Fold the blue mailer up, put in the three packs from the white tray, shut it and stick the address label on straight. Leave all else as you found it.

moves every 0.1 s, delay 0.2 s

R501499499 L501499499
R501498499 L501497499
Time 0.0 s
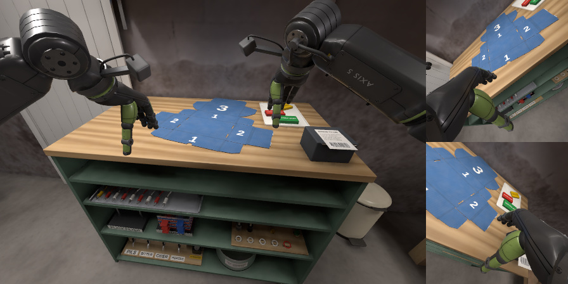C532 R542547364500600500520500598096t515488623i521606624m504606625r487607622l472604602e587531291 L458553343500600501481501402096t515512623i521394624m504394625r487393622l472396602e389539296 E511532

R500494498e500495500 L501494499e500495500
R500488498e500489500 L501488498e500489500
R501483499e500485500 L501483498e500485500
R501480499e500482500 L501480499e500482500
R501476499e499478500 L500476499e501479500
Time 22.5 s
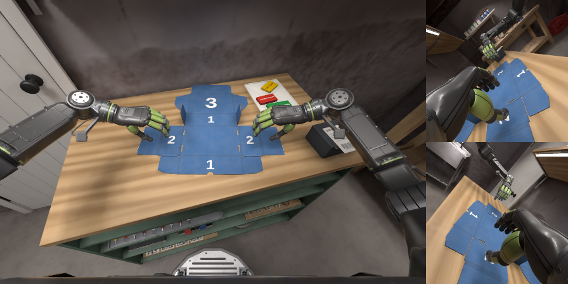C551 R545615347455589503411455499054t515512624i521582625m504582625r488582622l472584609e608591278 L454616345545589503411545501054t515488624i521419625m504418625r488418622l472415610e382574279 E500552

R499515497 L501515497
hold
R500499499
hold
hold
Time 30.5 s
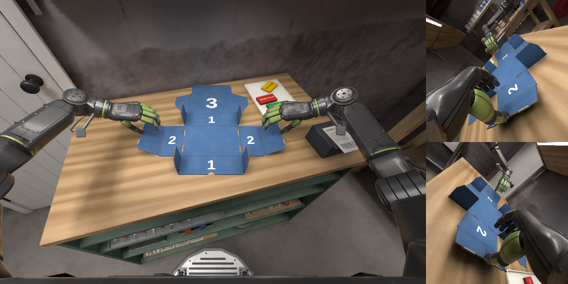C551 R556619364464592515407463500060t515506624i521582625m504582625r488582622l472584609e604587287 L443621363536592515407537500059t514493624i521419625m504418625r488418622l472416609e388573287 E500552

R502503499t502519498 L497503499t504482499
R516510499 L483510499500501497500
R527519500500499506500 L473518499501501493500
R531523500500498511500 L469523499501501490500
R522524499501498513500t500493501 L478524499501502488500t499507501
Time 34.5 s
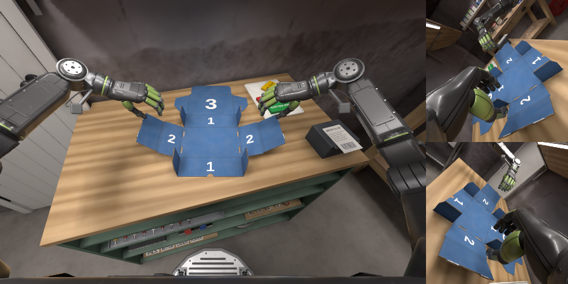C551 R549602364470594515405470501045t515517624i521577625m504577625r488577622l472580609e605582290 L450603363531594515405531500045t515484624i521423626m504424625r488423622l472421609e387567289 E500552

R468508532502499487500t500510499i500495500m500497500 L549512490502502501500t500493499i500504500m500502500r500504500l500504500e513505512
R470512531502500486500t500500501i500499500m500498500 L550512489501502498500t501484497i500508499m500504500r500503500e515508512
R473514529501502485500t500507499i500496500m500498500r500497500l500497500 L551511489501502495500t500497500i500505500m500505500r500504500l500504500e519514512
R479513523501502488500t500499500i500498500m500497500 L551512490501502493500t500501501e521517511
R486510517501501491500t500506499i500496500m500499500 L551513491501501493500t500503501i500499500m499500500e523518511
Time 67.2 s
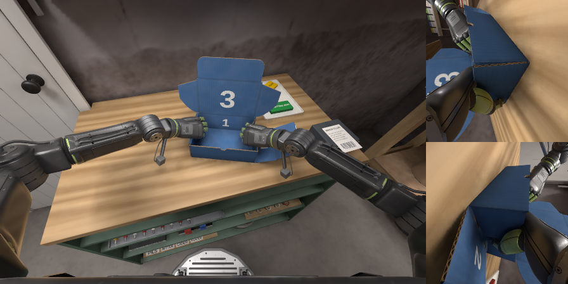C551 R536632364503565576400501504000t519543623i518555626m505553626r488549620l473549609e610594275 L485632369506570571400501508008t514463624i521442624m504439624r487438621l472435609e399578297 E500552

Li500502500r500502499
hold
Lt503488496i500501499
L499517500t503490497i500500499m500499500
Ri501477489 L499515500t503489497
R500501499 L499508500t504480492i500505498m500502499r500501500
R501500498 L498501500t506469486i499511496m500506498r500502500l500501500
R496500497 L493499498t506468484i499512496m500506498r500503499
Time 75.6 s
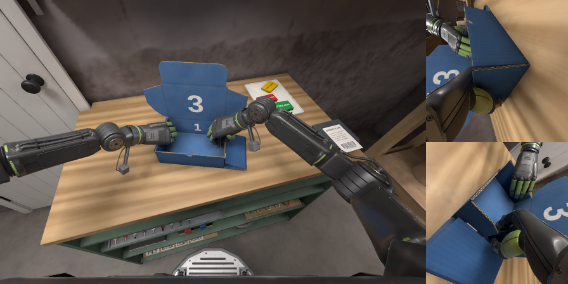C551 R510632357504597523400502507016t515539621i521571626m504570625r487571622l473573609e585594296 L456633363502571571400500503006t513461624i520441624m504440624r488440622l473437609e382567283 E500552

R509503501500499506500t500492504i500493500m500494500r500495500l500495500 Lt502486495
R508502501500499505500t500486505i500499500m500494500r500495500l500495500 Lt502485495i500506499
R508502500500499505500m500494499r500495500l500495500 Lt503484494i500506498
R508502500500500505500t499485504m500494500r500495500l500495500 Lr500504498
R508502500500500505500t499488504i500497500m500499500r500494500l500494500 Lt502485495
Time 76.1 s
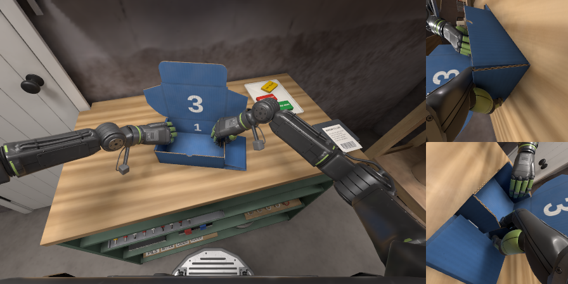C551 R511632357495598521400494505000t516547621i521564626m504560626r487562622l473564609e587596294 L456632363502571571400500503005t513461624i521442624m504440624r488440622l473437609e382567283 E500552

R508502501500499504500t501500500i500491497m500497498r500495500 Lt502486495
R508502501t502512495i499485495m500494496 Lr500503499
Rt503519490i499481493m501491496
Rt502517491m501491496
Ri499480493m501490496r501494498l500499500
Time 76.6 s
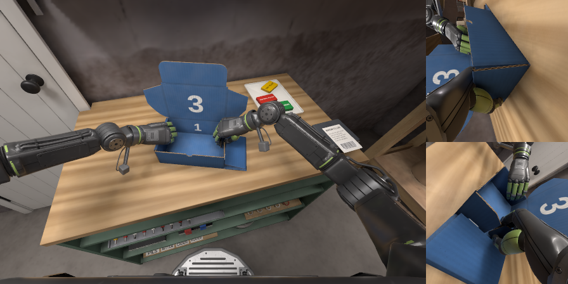C551 R512633357488597521401487504000t516549620i521562626m504558625r487556622l473557609e588597292 L456633363502571571400500503005t513461624i521442624m504440624r487440621l473437609e382567283 E500552

Rm500489495 Li500505499m500502500
Ri499481493
R504501500504501498500t501508496i500491497m500495498r500498499 Lt502487495
R504500500510503497500t500500499i501501500m501501500r500501500l500501500
R504500500515503496500t500499500 Lt502489496
R503500501516503495500t500499500l500501500 Li499504498m500501499
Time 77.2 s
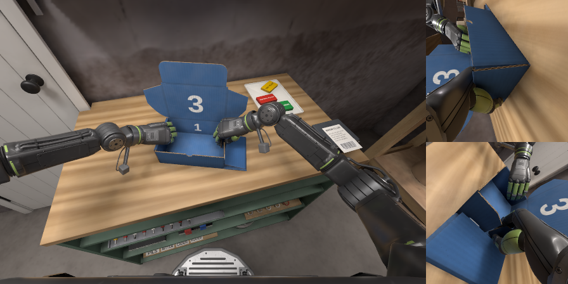C551 R512633357491596528401489504000t517550619i521563626m504560626r487556622l473556609e590598291 L456632363502571571400500503005t513461624i521442625m504440625r487439621l473437609e382567283 E500552

R503499501516503495500l500501500 Lt502489497
R503499501516503496500r500499499 Lt502490497i500503499m500501500
R502499501516503496500i499498499r500498499 Lt503487496i500505499
R502499501516503495500t498498501i499497499 Lt503486495
R503499502516503495500m500497498r500497499 Lt502487495
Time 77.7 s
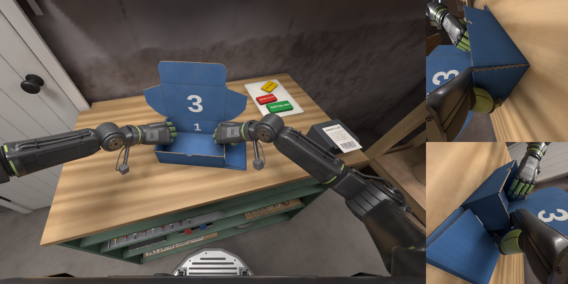C551 R512632358499586552400495506000t518550619i521565626m505561626r487558623l473558609e592600286 L456633363502571571400500503006t513461624i521441624m504440625r487440621l473437609e382567283 E500552

R503499502516503496500t497486505i500497499 Lt502488496i500504498
R503502502512503497500t497490504i500495498r501496498 Lt502490497i500504499
R503508503506502498500t498495503i500494499m500496499 Li500503499l500499500
R504512504t498500501i500494499
R505514503t498502499r500498499 Lt502490497r501502499
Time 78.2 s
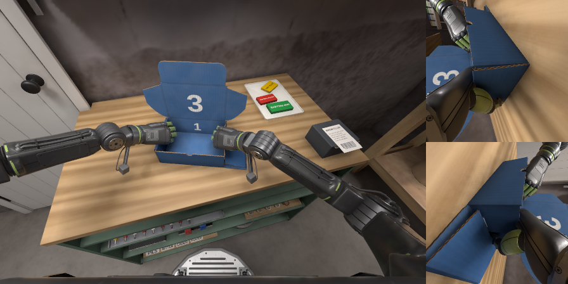C551 R511632359507571570400500510000t519548620i521563625m505560625r487557622l473558609e592605281 L456632363502571571400500502006t513462624i521442624m504440625r487440621l473437609e382567283 E500552

R506515503t497501499r500499500 Lt502491497
Rt498498501m500496499r500499499
Rt498496502m500497499 Lm500500499
Rt498495503i500496499 Lr500501499
hold
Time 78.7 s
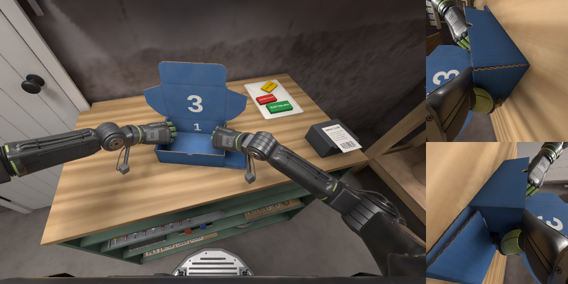C551 R511633359507571570401499510000t517548620i521562625m504559625r487557621l473558609e591606281 L456633363501571571400500502006t513462624i521442624m504440625r488440621l473436609e382567284 E500552

Rt498494503i500497499m500498499r501500500 Lt502490497i500504499m500501500
Rt498493502 Lt502487496i500505499m500502500
R507510503t499497501i500499500m500499500r499500500 Li500505498
R506505504502499499500t500499500i500500501m501500500r499500500
R505500505t500497501i500502500m500502500r500502500l500503500 Lt502489496r500501500
R504495506t500495501i500504500m500504500r500504500l500505500 Lt502490497i499504499
R502487504500499500500t499494501i500503499m500504500r500504500l500505500 Lt502491497
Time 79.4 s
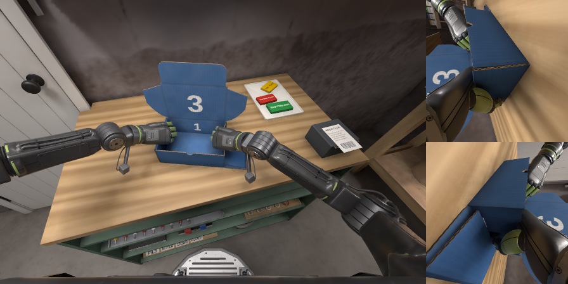C551 R511633359507571570400500510000t518549620i521564626m505561626r487558621l473559609e591606281 L456632363501571571400500502006t513461624i521442624m504440625r488439621l473436609e382567283 E500552

R501477499496499500500
R501470494491500500500t498494502i500498500 Lm500501500
R501465490488500501500t499496501i500498500 Li500503499
R501464488486499502500t499497501
R502465488484499502500t500500499 Lt502491497
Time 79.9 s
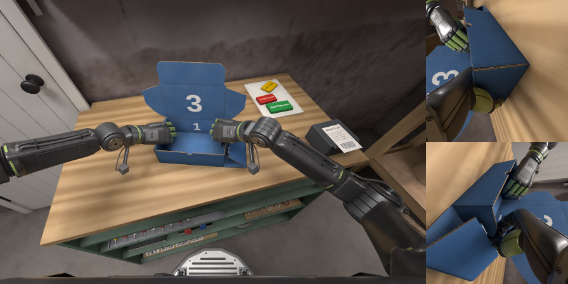C551 R511622358506577563400501509008t517542621i521566626m505565626r487562621l473564609e591601286 L456633363501571571400500502006t513462624i520442624m504440625r488439621l473436609e381567282 E500552

R507468490484499503500t500496501r500502500l500503500
R511473491485499506500t499493502r500503500
R515477493487498508500t499491503
R518481495488497510500t499493502m499500499
R517485496490497509500t499495501
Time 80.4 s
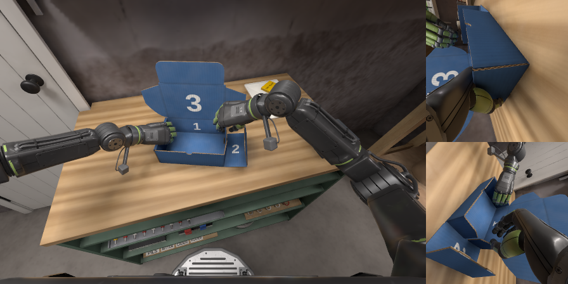C551 R514606351499592539400495508013t516536623i521565625m505565626r487564621l473566609e594591293 L456633363502571571400500503006t513462624i521442624m504440625r488440621l473436609e382566282 E500552

R513489497492498507500
R508493498495498504500
hold
hold
hold
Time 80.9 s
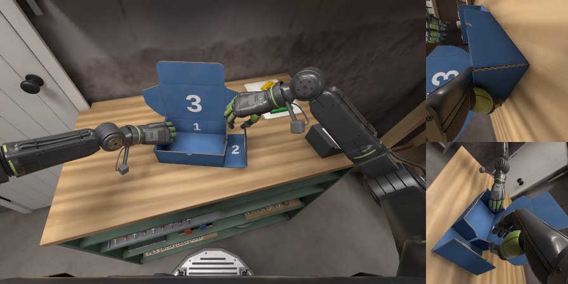C551 R521600349485596525401483504019t515530624i521565625m504565625r487565621l473567609e598589291 L456633363502571571400500503006t513462624i521442624m504440625r488440621l473436609e381566282 E500552

hold
hold
R499500501
hold
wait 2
R506506499498502495500t500497500i500502500m500502500r500502500l499503500
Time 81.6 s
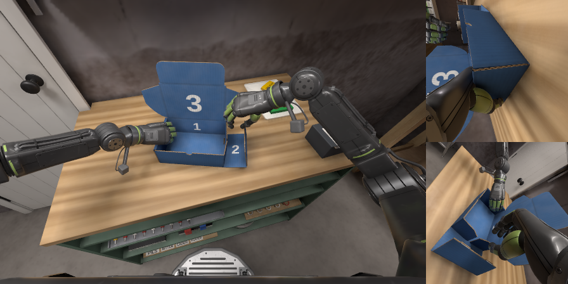C551 R520601350485596525401484504019t515530624i521565625m504565625r487565621l473567609e598589291 L456633363502571571400500503006t513462624i521442624m504440625r488440621l473436609e381566282 E500552

R511514499497503489500
R513522499497503487500l500502500
R512528499497502488500t500501500i500499500r500499500l500498500
R510531499498502492500t501506499i500496499m500499500l500498500
R507529499500501496500t500504500i500496500m500496500r500496500l500496500
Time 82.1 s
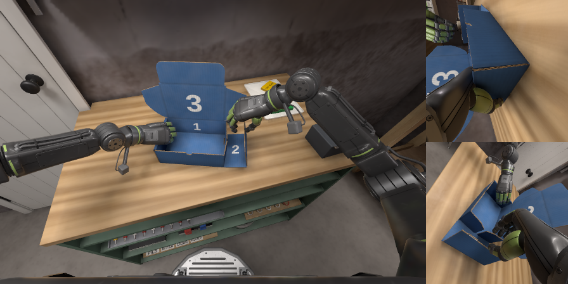C551 R525607350499598522400497508024t515527624i521567626m504566625r487567621l472569609e598588292 L456633363502571571400500503006t513462624i521442624m504440625r488440621l473436609e381566282 E500552

R506525499500500498500t501508499i500496499m500498500
R505520499500500499500t500500501i500499500m500497500
R503512499t500506498i500496499
Rt499497500i500502500m500501500
Rt499497501i500501501m500500501
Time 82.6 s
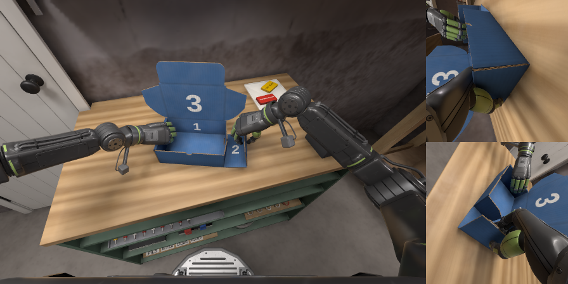C551 R529622349507598520401505510013t516534624i521562625m504564625r487563621l473565609e599591288 L456633363502571571400500503006t513462624i521442624m504440625r488440621l473436609e381566282 E500552

Rt500500501i500498501m500496500r500495500l500495500
Rt500502501
Rt500504500i500494500m500494500r500495500l500495500
Rt500504500i500494500m500495500r500495500l500495500
Rt500504500i500494500m500495500r500495500l500495500
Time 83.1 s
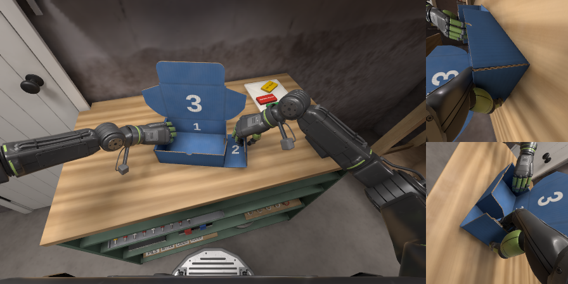C551 R530623349507598520401506510009t515535624i521559626m504559625r487558622l473561609e599592288 L456633363502571571400500503006t513462624i521442624m504440625r488440621l473436609e381566282 E500552

Rt500504500i500494500m500495500r500495500l500495500
Rt500505499i500497499m500499500r500494500l500494500
Rt502517493i499491496m501497498r501497499l500497500
Rt504529486i499486492m501494496r501495498l501498499
Rt504533483i499486492m501494496r501494498l501498499
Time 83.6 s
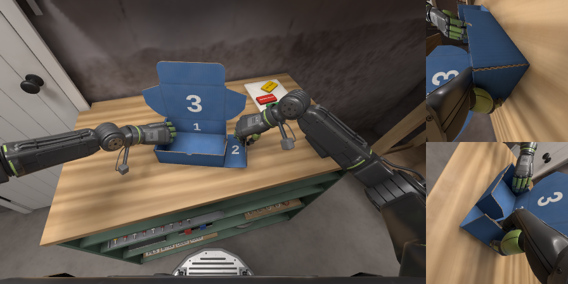C551 R530623349507598520401506510000t515536625i521551626m504553625r487552622l472553610e599592288 L456633363502571571400500503006t513462624i521442624m504440625r488440621l473436609e381566282 E500552

R499498500t504534484i498484492m500493497r501495498
R494493500500501499500t504533484r501494497
R489487500
R486483500500501498500i496484492 Lt502490497
R484482501500501498500
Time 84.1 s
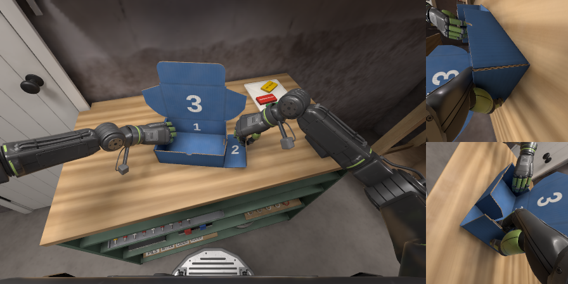C551 R529622349508598520401507510000t516538624i523550625m504551624r487551622l472553609e599591289 L456633363502571571400500503006t513462624i521442624m504440625r488440621l473436609e381566282 E500552

R481482501500501497500
R479484501500501497500
R481488501500502497500
R484492501500502498500
R485494501500501499500
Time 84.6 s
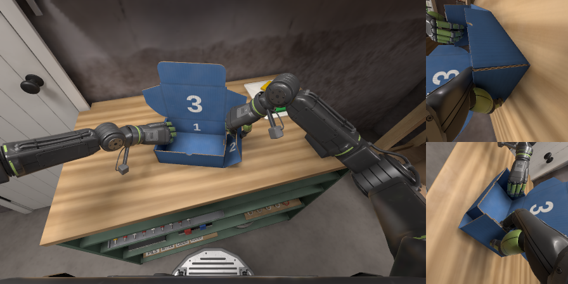C551 R520612350515597520401513510000t515538624i521549625m504551624r487552622l472554610e590587298 L456633363502571571400500502006t513462624i521442624m504440625r488439621l473436609e381567282 E500552

R484494501500501499500
R483495501500502498500
R482497501
R481498501500501499500
R483499501500501499500i498486493l502495498
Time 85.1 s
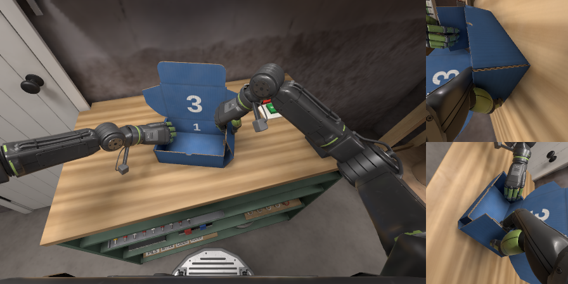C551 R514609351519596519402517511000t515538624i521549625m504551624r487552622l472555610e585585302 L455633363502571571400500502006t513462624i521442624m504440625r488439621l473436609e381566283 E500552

R489500501
R496500500500502500500
hold
Rl501497499
Lr499500500
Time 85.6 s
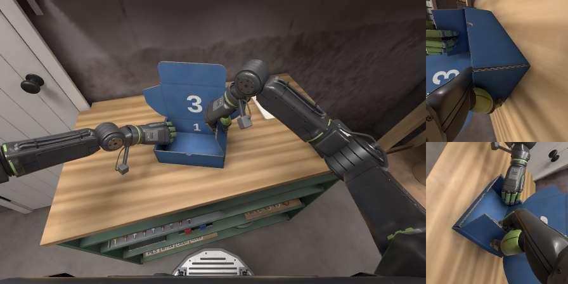C551 R507608351522596518403520512000t515538624i525549625m504551624r487552622l473554609e579583305 L456633363502571571400500503006t513462624i521442624m504440625r488439621l473436609e382566282 E500552

Ri494485492m501493496
R502501499t503526489i495488494m501495497r501495498l500498499
R512501497501501502500t501509497i498496498m500498499r500498499l500499500
R522502496501501503500t500499500i501501500m499501500r500501500l500501500
R526505496500501503500t500497500i501503500m499503500r500503500l500502500 Lt503491497
R523507497500501503500t500496500i502506501m500505500r500504500l498506500
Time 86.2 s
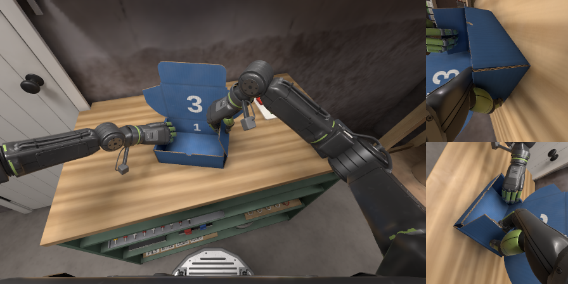C551 R511609350520596519402518512000t515536625i524549625m504551624r487552622l473555610e581584304 L456633362502571571400500503006t513462624i521442624m504440625r487439621l473436609e382566282 E500552

R519508498500500502500t500488499i501517500m500512500r501512500l499516500
R514506498500500502500i498515500m500513501r501509499l500510500 Lt503490497m500501499r501500500
R501489499500500503500t500494500r501508499l501508499 Lt503489497
R491471500500499503500t500501500i496503500r500506500 Li500503499
R492464501501498505500l500502500 Lt503488496i500504499m500502499
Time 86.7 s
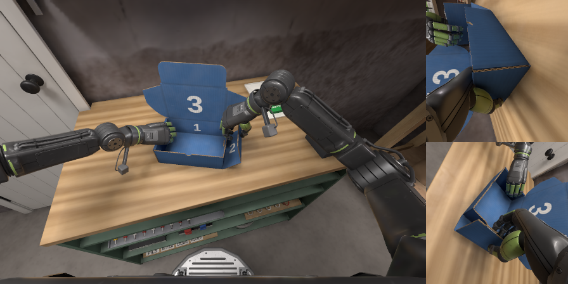C551 R520612349516597519402514513026t515524624i525566625m504565625r488563621l472568609e591587298 L456633362503571571400500503006t513462624i521442624m504440625r487439621l473436609e381566282 E500552

R502468501501498508500r500502500
R519479500501498512500 Lt503489497
R534491500501497516500 Lt503490497r500501500
R539500500502497517500
R536505500502497517500 Li500503499m500502500
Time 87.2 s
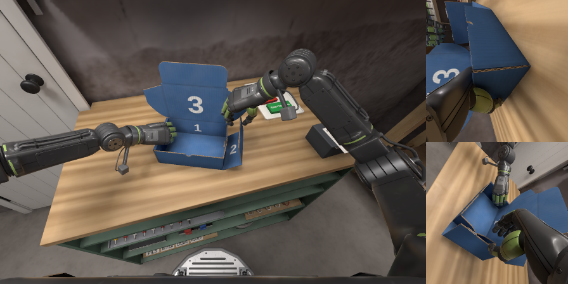C551 R522597350500598521400498509025t515526624i521567625m504567625r488568621l472570609e594583298 L456633362503571571400501503006t513461624i521442625m504440624r488438621l473436609e382566282 E500552

R530514500502496517500 Lt503491497m500501500
R524523501502496516500
R520530501502497516500 Lt503492497
R516535500503497516500r500498500l500498500 Li500502499
R509542500503496515500t500505499i499498500m500499500
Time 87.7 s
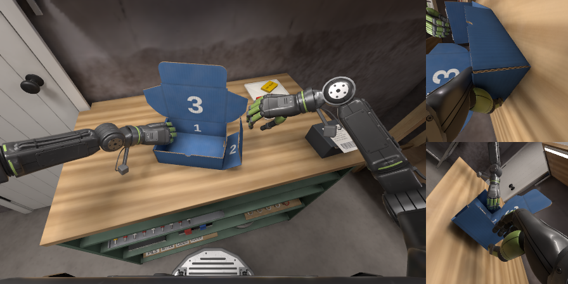C551 R538604351467592524406466502025t515526624i521567625m504567625r488568621l472570609e606592281 L456633362503570571400501503006t513462624i521442625m504440625r488439622l473436609e381566282 E500552

R503545500503496514500t500502500l500498500 Lt503489497i500503499
R501539500502497511500t500507499i500497500m500498500 Lt503487496i500505499m500502499r500502499
R500528499502498507500t500498500i500501500m500501500 Lt503486496
R500514500501499504500t500505499i500497500m500498500 Li500505498
R499504499500500501500t500497501i500501500m500499500 Lt503488496i500504498r500501500
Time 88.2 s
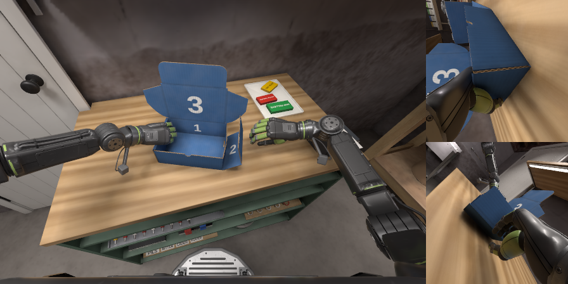C551 R541626351444579525418443494019t515531624i521565625m504565625r488566621l472568609e600605271 L456633362503570571400501503006t513462624i521442625m504440625r488439621l473436609e381566282 E500552

Rm500499500 Lt503490497i500503499
Ri500501500m500501500 Lt503491497
R499499499
R490500497501502500500 Li500503499m500501500
R480501495501503501500e497506494 Lt503492498
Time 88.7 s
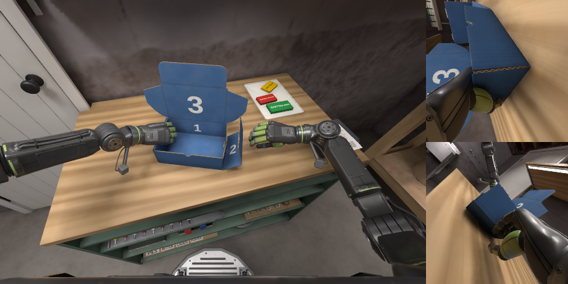C551 R540628351442578525419442494021t515529624i521565625m504565625r488566621l472568609e598607271 L456633362503570571400500503006t513462624i521442625m504440625r488439621l473436609e381566282 E500552

R480499496e497504497
R485496499
R485492501 Li499502499
R482489502
R479490502 Lt503492498i500501500
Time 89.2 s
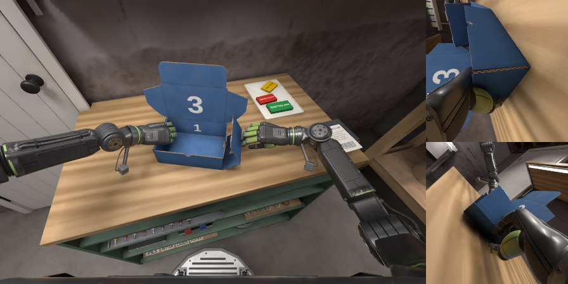C551 R532627350442577527419441496021t515529624i521565625m504564624r488566621l472568609e597609270 L456633362503570571400500503006t513462625i521442624m504440625r488439621l473436609e381566283 E500552

R477490502m500502501
R477490502500500499500
R479490502500501498500m500502501 Lt503493498
R486489501500501498500 Lt503494498m500500499
R493489500500500498500t500498500i500502500m500505502r500502500l500502500
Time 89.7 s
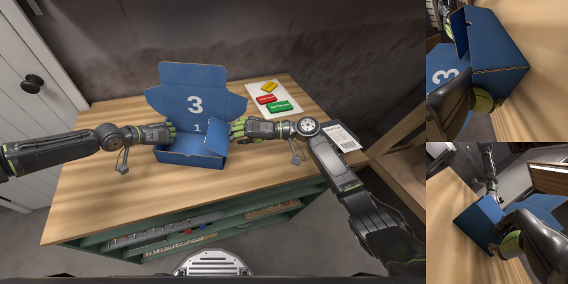C551 R521622351443577527419442496021t515528624i521565625m504564625r488566621l472568609e593609274 L456633362503570571400500503006t513462625i521441625m504440625r488439621l473436609e381566282 E500552

R495492500500501496500 Lt503495498
R493495501501502494500t500496500i500506501m500509502r500504500l500503500 Lt504492498i500503499m500501500
R491497501501502492500i500507501m500510502 Lt504488496i499504498
R490500500501502489500t500496500i500511501m500514502r500504500l500504500 Lt504485495i499504498m500502500r500501500
R488503500501503486500t500497500i501514502m500516503
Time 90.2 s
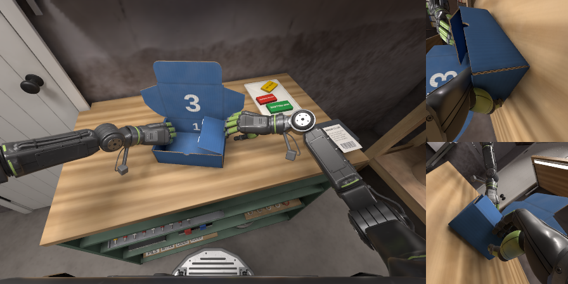C551 R517618353450582529414448498023t515525624i521563624m504564624r488569621l473571609e593607277 L455633362503570571400500503007t513463624i521442624m504440624r488440621l473436609e381566282 E500552

R485507500500504483500t500496500i501518502m500519503r500504500l500504500
R481514501499505482500i501521502m500522503l500503500 Li500502500r500501500
R478519502500505483500t500499500r500501500l500501500
R479523500500504485500i501525503m500523504r500499500 Lt504481494
R480528499499502487500t500502500m500522505r500497500l500498500 Lt504480494r500501500
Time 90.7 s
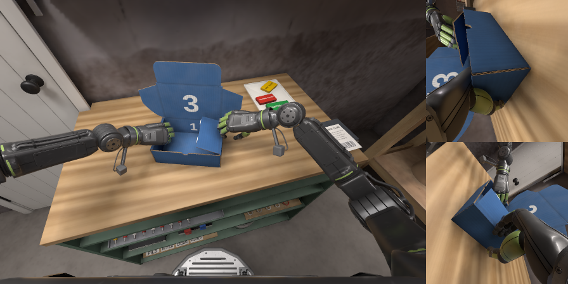C551 R515619355477591534404474506026t515520624i520560622m504564622r488574621l473576609e593602284 L453633363502570571400500503009t512468625i520445623m504442624r488441621l473436609e380566283 E500552

R498501503500500500500i502530505m500524506 L499501503500500500500i500499500
R500502503499499502500i503533506m500526507
Ri504531503m499524505 L500502504
Ri504526501r500501500 Lr500501500
Rm499518504
